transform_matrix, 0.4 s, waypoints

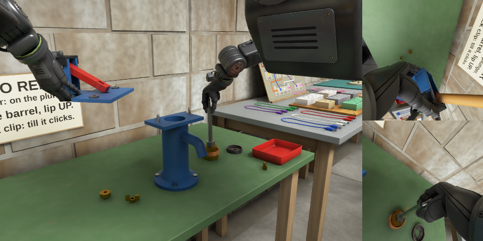R 547 -137 184, 0 0 -100, 100 -8 0, 7, tips 11 28 104, 20 50 105, 4 46 104, -8 36 47, -18 35 42. L 518 335 346, 75 -66 -7, 11 1 99, 81, tips 13 10 103, 19 -95 102, 4 -94 105, -9 -96 100, -24 -82 89. Base. Camera -193 462 414, 81 -52 -27, -55 -84 -2
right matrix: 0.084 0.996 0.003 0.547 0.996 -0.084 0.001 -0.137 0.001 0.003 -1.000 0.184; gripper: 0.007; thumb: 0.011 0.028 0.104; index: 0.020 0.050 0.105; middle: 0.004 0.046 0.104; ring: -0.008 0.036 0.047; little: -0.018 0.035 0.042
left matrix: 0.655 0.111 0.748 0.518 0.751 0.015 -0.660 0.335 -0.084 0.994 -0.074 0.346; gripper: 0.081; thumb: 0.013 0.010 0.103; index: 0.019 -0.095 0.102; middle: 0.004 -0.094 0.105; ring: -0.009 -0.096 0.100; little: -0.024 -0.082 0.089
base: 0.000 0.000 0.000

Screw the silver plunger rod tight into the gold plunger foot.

right matrix: -0.085 0.996 -0.006 0.546 0.996 0.085 0.002 -0.139 0.002 -0.005 -1.000 0.183; gripper: 0.014; thumb: 0.010 0.026 0.104; index: 0.020 0.054 0.106; middle: 0.004 0.050 0.104; ring: -0.009 0.035 0.047
left matrix: 0.653 0.120 0.747 0.516 0.750 0.035 -0.661 0.333 -0.105 0.992 -0.068 0.350; gripper: 0.077; thumb: 0.016 -0.033 0.103; index: 0.016 -0.048 0.106; middle: 0.004 -0.062 0.105; ring: -0.010 -0.074 0.105
